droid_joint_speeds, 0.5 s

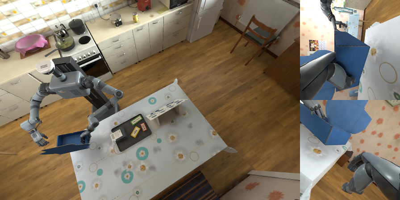R joints -7 56 5 131 57 -60 6, 517 -298 167, 21 10 -97, 88 41 23, 46, tips 16 16 124, 26 78 125, 6 78 124, -15 79 121. L joints 27 62 -40 123 52 -31 -40, 594 104 164, 73 -10 -68, -1 99 -15, 3, tips 17 -33 123, 24 -53 125, 6 -53 124, -13 -52 120. Torso joints 596. Base. Camera 885 758 1403, -45 1 -89, 15 99 -7

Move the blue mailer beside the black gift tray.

[-0.02, 0.00, 0.02, 0.01, 0.01, 0.00, -0.01, 0.52, 0.000, 0.000, 0.000, 0.000, 0.000, 0.000, 0.000, 0.000, 0.000, 0.000, 0.000, 0.000, 0.00, -0.02, 0.00, 0.00, -0.02, -0.01, 0.01, 1.00, 0.000, 0.000, 0.000, 0.000, 0.000, 0.000, 0.000, 0.000, 0.000, 0.000, 0.000, 0.000, 0.000, -0.001, 0.000, 0.142]
